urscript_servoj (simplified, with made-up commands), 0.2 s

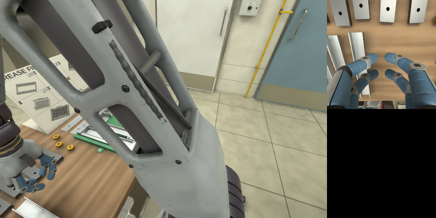R joints -27 22 119 0 39 96, 703 212 91, -1 0 -100, 36 -93 0, 12, tips 19 -14 146, 18 14 147, -18 14 147, -18 -14 146. Torso joints 392. Base. Camera 277 126 535, 53 -58 -62, -74 -67 0
servoj([-0.4723, 0.3904, 2.0685, 0.0035, 0.6889, 1.6747])
rq_move(230)
set_thumb([0.019, -0.014, 0.146])
set_index([0.018, 0.014, 0.147])
set_middle([-0.018, 0.014, 0.147])
set_ring([-0.018, -0.014, 0.146])
set_torso([0.392])
set_base([0.000, 0.000, 0.0000])

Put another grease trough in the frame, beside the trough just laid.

servoj([-0.5535, 0.3967, 2.0599, 0.0156, 0.6908, 1.7466])
set_middle([-0.018, 0.014, 0.146])
set_base([0.000, 0.000, -0.0003])
